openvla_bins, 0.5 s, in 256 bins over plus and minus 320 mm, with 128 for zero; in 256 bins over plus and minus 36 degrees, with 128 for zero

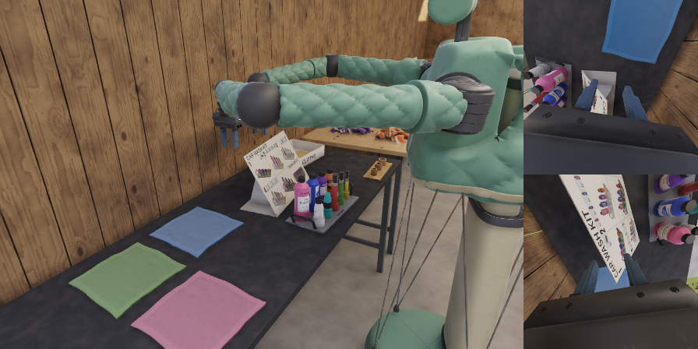R -6 -190 1532, 5 92 39, 80 20 -57, 46. L -125 -120 1390, 5 92 38, -80 -19 57, 46. Base. Camera 774, -5 -92 -39

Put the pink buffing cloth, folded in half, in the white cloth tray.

128 128 129 128 128 128 107 128 128 128 128 128 128 106 139 187 128
